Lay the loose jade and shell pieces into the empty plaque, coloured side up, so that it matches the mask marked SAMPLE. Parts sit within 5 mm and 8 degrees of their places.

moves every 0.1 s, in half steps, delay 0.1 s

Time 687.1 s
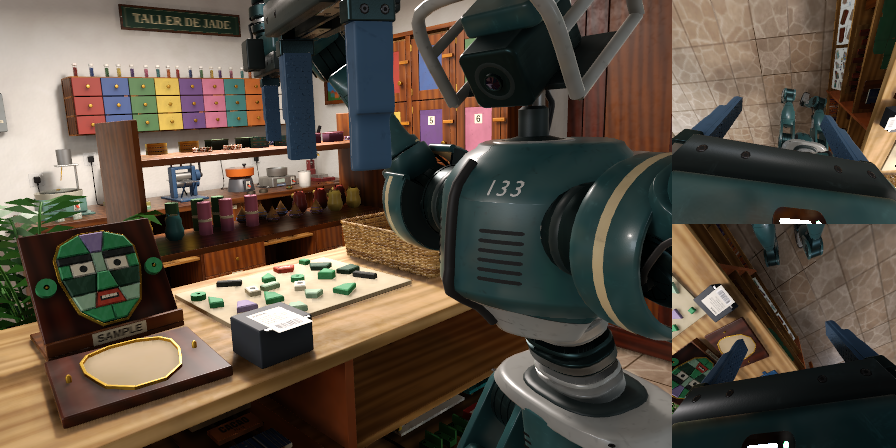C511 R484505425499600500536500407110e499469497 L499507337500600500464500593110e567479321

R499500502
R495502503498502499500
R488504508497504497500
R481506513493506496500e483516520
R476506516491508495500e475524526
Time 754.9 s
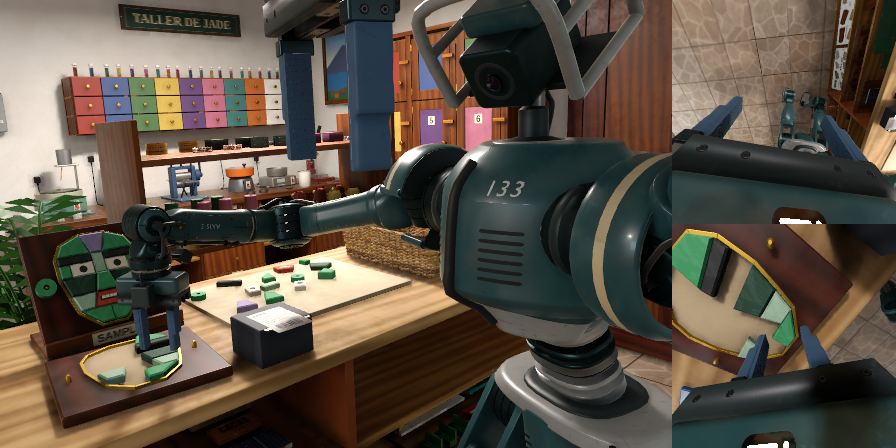C511 R420590470499600500599500485044e475550521 L498507337500600500464500593110e567479321

R543458589501468498500
R546472591500468500500
R546484594498468499500
R546492597500468497500
R547498596501468498500
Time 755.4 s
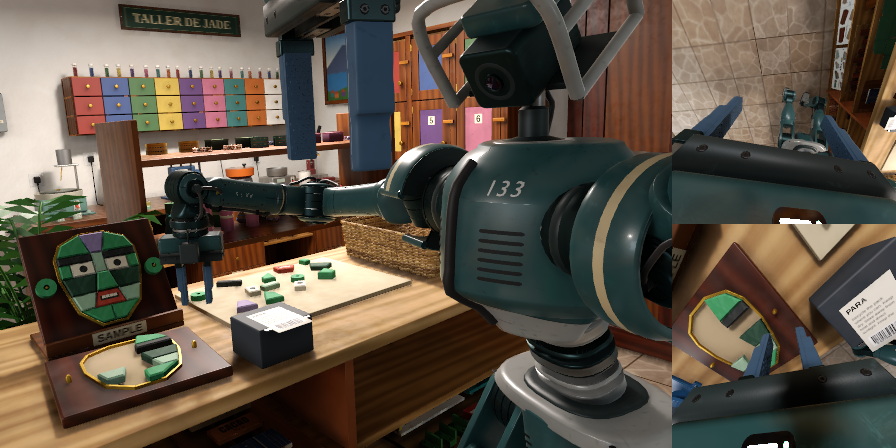C511 R432580495500600499599501516033e490542540 L498507337500600500464500593110e567479321

R547500596500468500500
R547498596500468500500
R544514590500468500500
R539542581500468500500
R531562563501466498500
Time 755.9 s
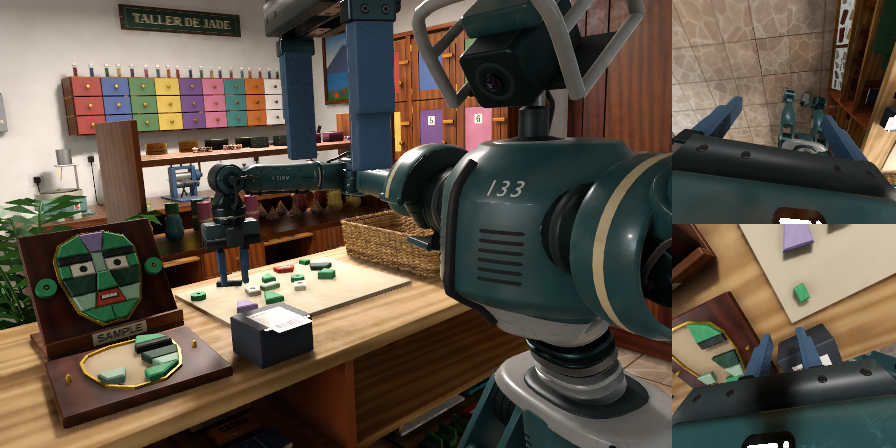C511 R444580518500600499591501542033e513529554 L499507337500600500464500593110e567479321

R519568540501466498500
R510562519500472500500
R503546508500478500500
R500526503500486500500
R500510500
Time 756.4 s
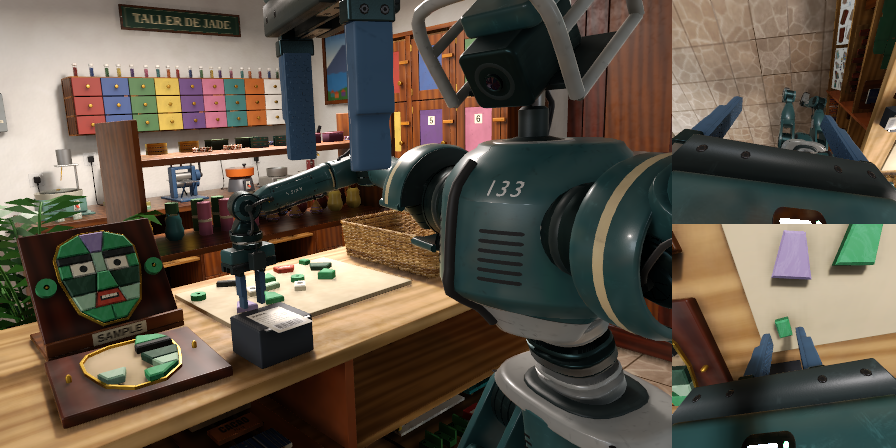C511 R450597531500600499573500568033e519525555 L498507337500600500464500593110e567479321

hold
hold
R500500500
R500508500
R498520499
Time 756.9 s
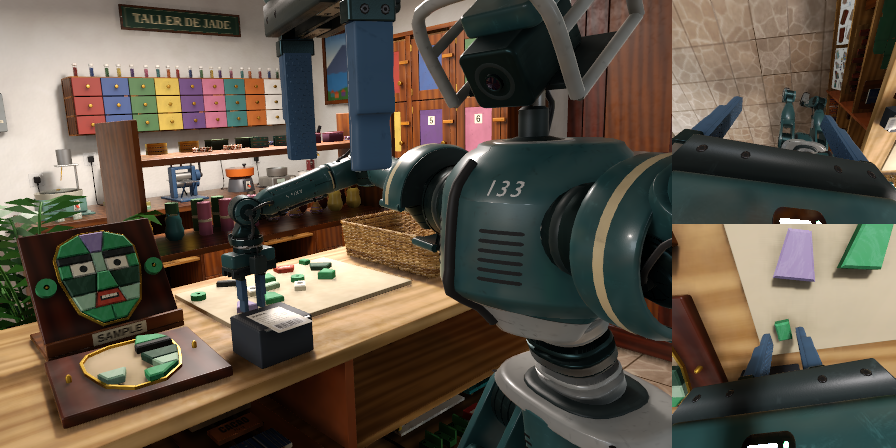C511 R450599531500600499572500570033e519525555 L498507337500600500464500593110e567479321

R500524497
R501518498
R500510500
hold
R500502500
